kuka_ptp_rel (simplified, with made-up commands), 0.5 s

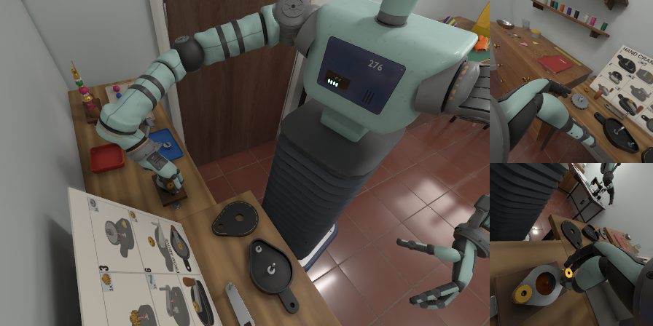R joints 65 46 -57 64 140 -95 -57, 530 -193 60, 0 0 -100, -30 95 0, 17, tips 11 25 104, 20 54 105, 4 54 105. L joints -51 83 19 144 1 -31 172, 339 322 154, 54 -71 -45, -72 -67 19, 81, tips 13 10 103, 18 -89 104, 3 -89 105. Torso joints 274. Base. Camera 682 184 601, -50 -42 -76, -71 70 8

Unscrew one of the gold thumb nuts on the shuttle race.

R: PTP_REL {A1 -2.68, A2 14.61, A3 -8.56, A4 28.35, A5 -41.15, A6 42.40, A7 58.65}
R: GRIP(25.6)
R: SET_thumb({thumb_x 0.5, thumb_y -2.6, thumb_z 0.1})
R: SET_index({index_x 0.0, index_y 1.1, index_z 0.0})
R: SET_middle({middle_x 1.0, middle_y 1.1, middle_z 0.0})
L: PTP_REL {A1 0.07, A2 0.18, A3 0.05, A4 0.01, A5 0.16, A6 -0.13, A7 0.10}
